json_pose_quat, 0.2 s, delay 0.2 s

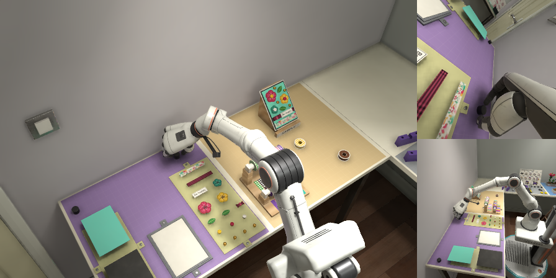R 779 137 827, 38 -7 -92, 18 98 0, 17, tips 22 39 177, 22 94 178, 9 62 105, -14 57 94, -30 56 85. Base. Camera -205 461 2147, 58 -27 -77, -43 -90 0
{"arm": {"position": [0.779, 0.137, 0.827], "rotation": [0.199, 0.088, 0.976, -0.020], "gripper": 0.017, "thumb": [0.022, 0.039, 0.177], "index": [0.022, 0.094, 0.178], "middle": [0.009, 0.062, 0.105], "ring": [-0.014, 0.057, 0.094], "little": [-0.030, 0.056, 0.085]}, "base": [0.000, 0.000, 0.000]}

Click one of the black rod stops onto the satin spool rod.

{"arm": {"position": [0.779, 0.137, 0.822], "rotation": [0.200, 0.088, 0.976, -0.020], "gripper": 0.000, "thumb": [0.021, 0.048, 0.177], "index": [0.022, 0.083, 0.179], "middle": [0.009, 0.062, 0.106]}}
